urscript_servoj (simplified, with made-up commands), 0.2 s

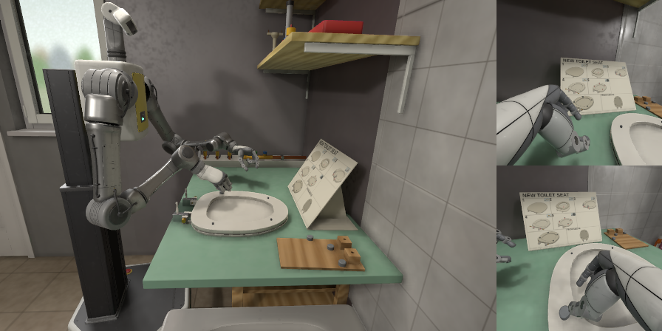R joints -6 14 -51 124 -34 -80 102, 448 -72 852, 37 43 -82, 75 -66 0, 19, tips 14 25 134, 16 75 136, 7 47 80, -10 44 71. L joints 15 31 -38 113 23 -37 57, 601 60 901, 13 -69 -71, -96 10 -27, 21, tips 14 -26 134, 16 -77 135, 7 -47 80, -11 -43 71. Torso joints 780. Base. Camera 329 -1107 1281, 20 93 -30, 98 -21 2
right: servoj([-0.1035, 0.2482, -0.8839, 2.1727, -0.5991, -1.3897, 1.7723])
right: rq_move(207)
right: set_thumb([0.014, 0.025, 0.134])
right: set_index([0.016, 0.075, 0.136])
right: set_middle([0.007, 0.047, 0.080])
right: set_ring([-0.010, 0.044, 0.071])
left: servoj([0.2665, 0.5456, -0.6633, 1.9722, 0.4072, -0.6491, 1.0024])
left: rq_move(204)
left: set_thumb([0.014, -0.026, 0.134])
left: set_index([0.016, -0.077, 0.135])
left: set_middle([0.007, -0.047, 0.080])
left: set_ring([-0.011, -0.043, 0.071])
set_torso([0.780])
set_base([0.000, 0.000, 0.0000])

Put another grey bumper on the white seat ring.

right: servoj([-0.0700, 0.2964, -0.7867, 2.2104, -0.5120, -1.4253, 1.7526])
right: rq_move(219)
right: set_thumb([0.014, 0.027, 0.134])
right: set_index([0.016, 0.074, 0.136])
left: servoj([0.2662, 0.5453, -0.6635, 1.9714, 0.4069, -0.6486, 1.0021])
left: set_thumb([0.014, -0.025, 0.134])
set_base([0.000, 0.000, -0.0003])
